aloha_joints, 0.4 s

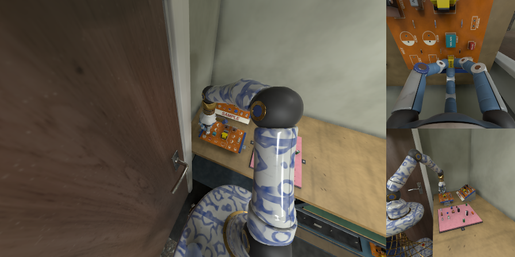R joints -26 37 17 93 -13 53 -101, 447 308 46, -2 -2 -100, -86 51 1, 4, tips 0 -11 146, 11 6 146, -6 3 145. Torso joints 537. Base. Camera 6 183 678, 53 25 -81, 43 -90 0
[-0.461, 0.653, 0.299, 1.621, -0.230, 0.934, -1.762, 0.03, 0.000, -0.011, 0.146, 0.011, 0.006, 0.146, -0.006, 0.003, 0.145, 0.537, 0.000, 0.000, 0.000]

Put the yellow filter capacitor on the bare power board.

[-0.462, 0.665, 0.297, 1.620, -0.234, 0.924, -1.760, 0.13, 0.000, 0.006, 0.136, -0.011, -0.006, 0.132, 0.013, -0.007, 0.131, 0.536, 0.000, 0.000, 0.000]
